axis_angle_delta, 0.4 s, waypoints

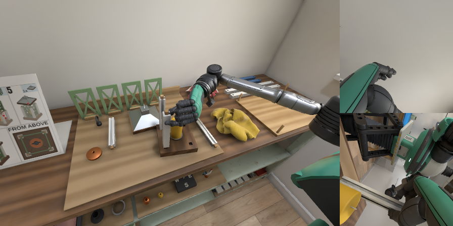R 403 -143 195, 16 94 -32, -99 16 0, 6, tips 16 33 124, 16 62 125, 7 45 63, -10 43 55, -22 42 51. L 465 295 500, 22 -97 2, -97 -22 -8, 96, tips 15 12 123, 21 -106 124, 4 -106 125, -13 -107 122, -28 -104 102. Base. Head -21 37. Camera 126 -31 487, 68 -29 -67, -36 -93 4

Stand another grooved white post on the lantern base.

right position: 0.0 0.0 -0.2; rotation: 0.15 -0.94 -0.31 0.1; gripper: 0.0; thumb: 0.4 3.0 -1.2; index: 0.5 -2.8 -1.3; ring: 0.0 0.0 0.0; little: 0.1 -0.1 0.0
left position: 0.0 0.0 0.0
base: 0.0 0.0 0.0
